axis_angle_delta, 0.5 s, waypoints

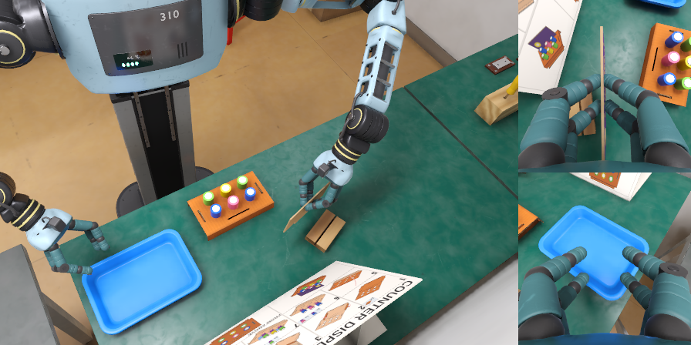R 359 -230 129, 53 53 -67, 71 -71 0, 40, tips 19 -28 131, 19 28 131, -19 28 131, -19 -28 131. L 400 255 147, 22 -53 -82, -92 -40 1, 0, tips 19 4 130, 19 -9 131, -19 -7 131, -19 5 131. Base. Camera 749 -89 974, -47 27 -84, 37 92 9

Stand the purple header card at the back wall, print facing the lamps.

right position: 0.0 0.0 0.0; thumb: 0.0 0.0 0.0; index: 0.0 -0.1 0.0; middle: 0.0 0.1 0.0; ring: 0.0 0.0 0.0
left position: -7.5 -13.4 -1.4; rotation: -0.45 -0.03 -0.89 16.1; thumb: 0.0 -2.3 -1.5; index: 0.0 3.3 -2.4; middle: 0.0 3.5 -2.6; ring: 0.0 -3.3 -2.5
base: 0.0 0.0 0.0
